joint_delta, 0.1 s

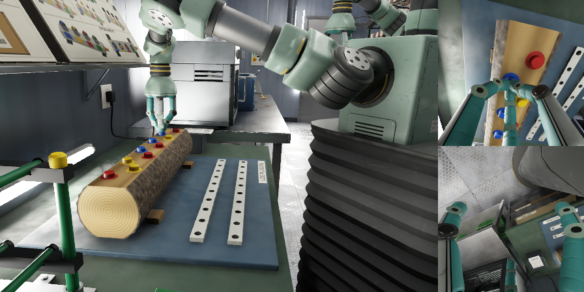R joints 118 31 -72 109 -110 142 124, 362 -124 338, 0 0 -100, 0 100 0, 142, tips 0 -82 147, 71 41 147, -71 41 147. L joints -44 126 31 90 -89 86 -89, 486 443 139, 0 0 -100, 13 -99 0, 0, tips 0 3 146, 5 -5 146, -6 -5 146. Torso joints 331. Base. Camera -405 731 331, 85 -46 -26, -47 -88 2

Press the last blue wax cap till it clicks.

R499498497496498499497500 L480496500501499478511515t500482489i479514483m522514483 B500500500
